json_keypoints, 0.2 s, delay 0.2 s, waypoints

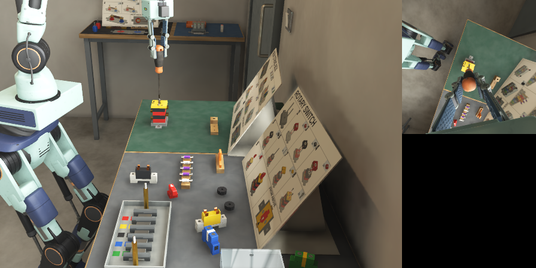R 385 242 275, 2 -3 -100, 58 81 -2, 31. Base. Camera 956 -1118 681, -25 86 -45, 96 30 2
{"arm": {"points": [383.0, 245.3, 394.6, 370.1, 220.9, 275.1, 399.8, 262.1, 274.3]}, "base": [0.0, 0.0, 0.000]}

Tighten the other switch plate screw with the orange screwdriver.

{"arm": {"points": [381.6, 243.7, 392.7, 389.5, 222.2, 273.0, 381.7, 263.5, 272.5]}, "base": [-0.1, 0.6, 0.000]}
